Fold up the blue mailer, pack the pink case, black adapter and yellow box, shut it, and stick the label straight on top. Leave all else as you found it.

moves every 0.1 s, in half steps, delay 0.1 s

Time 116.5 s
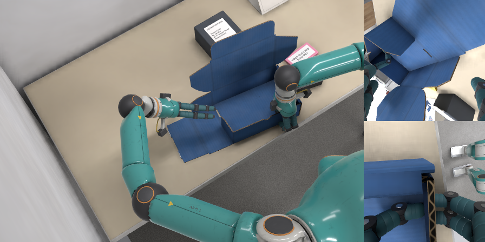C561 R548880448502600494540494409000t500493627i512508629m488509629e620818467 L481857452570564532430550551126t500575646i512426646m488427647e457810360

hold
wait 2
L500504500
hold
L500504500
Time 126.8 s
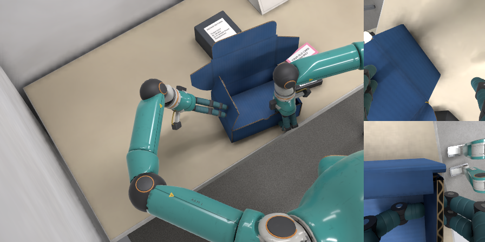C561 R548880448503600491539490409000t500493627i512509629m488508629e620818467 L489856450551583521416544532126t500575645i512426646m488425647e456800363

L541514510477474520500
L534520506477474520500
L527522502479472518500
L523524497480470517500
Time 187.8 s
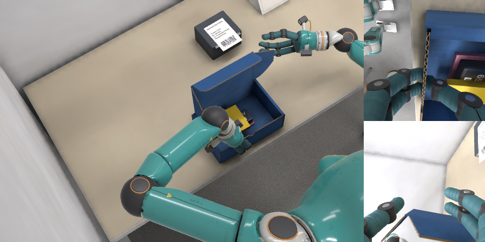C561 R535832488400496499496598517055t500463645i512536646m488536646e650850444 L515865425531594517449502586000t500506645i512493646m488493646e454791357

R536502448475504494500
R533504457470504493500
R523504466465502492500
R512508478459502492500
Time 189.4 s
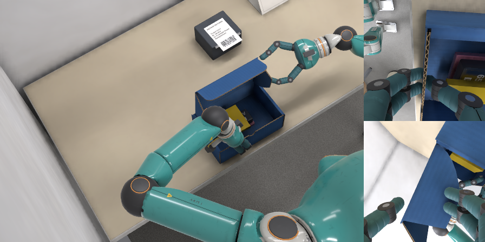C561 R535839471407516468535553423055t500463645i512536646m488535647e658834454 L515865425531594517448502586000t500506645i512493646m488493646e454791357

R446498482513482510500
R448494484527486516500
R455492488532490522500
R465492492536494526500m500499500
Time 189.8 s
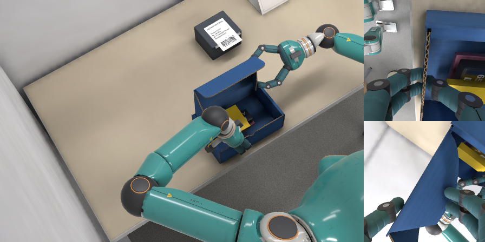C561 R526839467410513458540564434057t500463645i512536646m488538647e645837457 L515865425531594517448502586000t500506645i512493646m488493646e454791357

R470492495538494527500t500500501
R473494498538494527500m500498500
R477494500535496527500
R486496500524498519500
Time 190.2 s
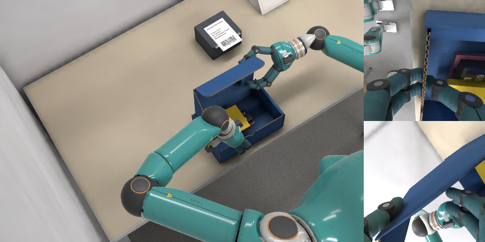C561 R520837466411506456527586457057t500463646i512537646m488537647e637841455 L515865425531594517448502586000t500506645i512493646m488493646e454791357

R493500501511500509500
Ri500497500
R501500501
R524500502499500499500
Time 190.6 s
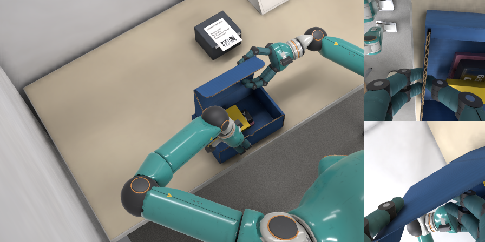C561 R518836466410504456522591464057t500463646i512537646m488536647e635843453 L515865425531594517448502586000t500506645i512493646m488493646e454791357

R545502503497500497500
R551504509487504493500i500497500
R542506512478506486500t500501499
R535508513472506483500
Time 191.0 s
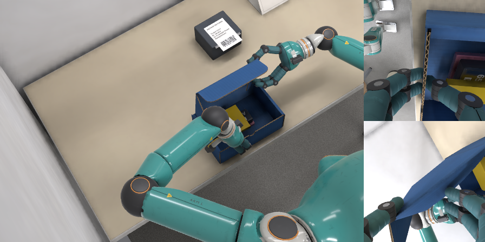C561 R527837467410505457525587457057t500462646i512536647m488536647e642843453 L515865425531594517448502586000t500506645i512493646m488493646e454791357

R532508513471508481500 Lt500476486i500522488
R532510513469508480500
R534508515469508480500i500501500
R532506516468508481500
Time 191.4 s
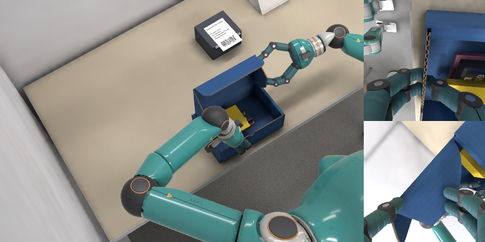C561 R534839470409510461534571438055t500463645i512534647m488536647e650840453 L515865425531594517448502586000t500506645i512493646m488493646e454791357

R531508515471508481500
R527506513480506486500i500501500
R520500512
R508494509511498506500
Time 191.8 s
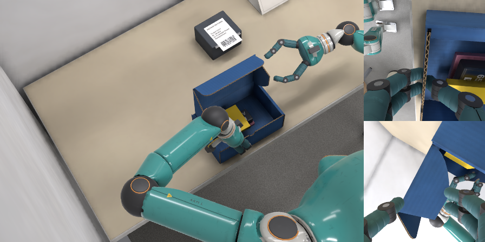C561 R541840473408514463538554425055t500463645i512535647m488536647e657836454 L515865425531594517448502586000t500506645i512493646m488493646e454791357

R500490506530494516500
R496486504541492522500
R493486504545492523500
R493484504546492525500
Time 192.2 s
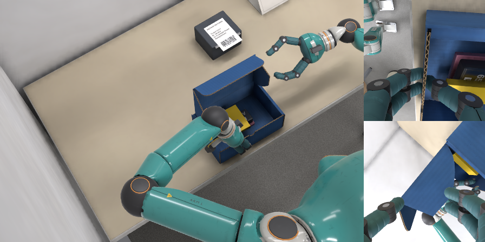C561 R541837474408511462533574441056t500463645i512536647m488536647e656837453 L515865425531594517448502586000t500506645i512493646m488493646e454791357

R493484504545490526500
R493484504545490526500
R491484503546492525500
R491484503546492525500
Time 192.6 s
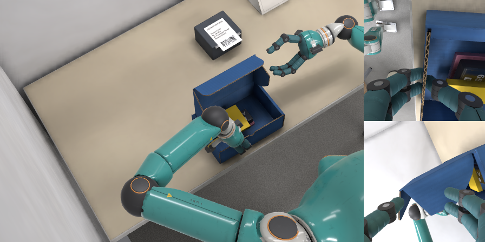C561 R540833474409507459519594472056t500463645i512536647m488536647e652841453 L515865425531594517448502586000t500506645i512493646m488493646e454791357

R493484504545490523500
R493484504544490525500
R493484504545492526500
R493486504546492525500
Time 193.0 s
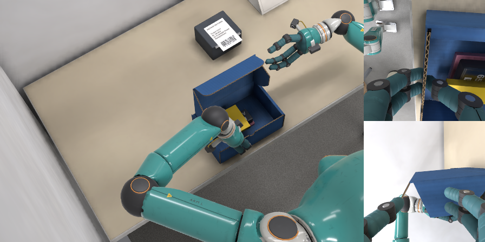C561 R538830475411505455504600502056t500463645i512536647m488536647e646842453 L515865425531594517448502586000t500506645i512493646m488493646e454791357

R493484504546490525500
R493484504544490525500
R493484504545492526500
R491484506546492525500
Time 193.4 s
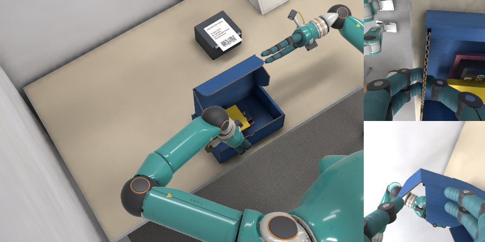C561 R537826475413503450481590539056t500463645i512536647m488536647e641842454 L515865425531594517448502586000t500506645i512493646m488493646e454791357

R491482506546492525500
R493484504545490523500
R490482504544490525500
R480472508537494520500
